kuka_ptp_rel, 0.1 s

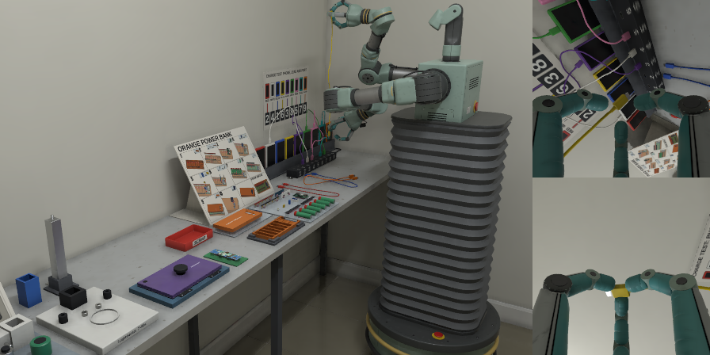R joints 88 -7 -32 115 49 -146 -63, 549 -26 704, 100 1 7, 6 50 -86, 17, tips 0 -17 132, 14 6 130, -15 9 132. L joints 80 1 -102 109 82 -141 169, 527 -42 194, 81 15 -57, -57 -7 -82, 36, tips 0 26 133, 22 -13 132, -22 -13 132. Torso joints 385. Base. Camera -487 2041 679, 53 -80 -29, -84 -55 0

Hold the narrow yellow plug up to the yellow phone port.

R: GRIP(2.6)
L: PTP_REL {A1 0.07, A2 -0.20, A3 -0.09, A4 -0.22, A5 0.67, A6 -0.57, A7 0.61}
L: GRIP(35.7)
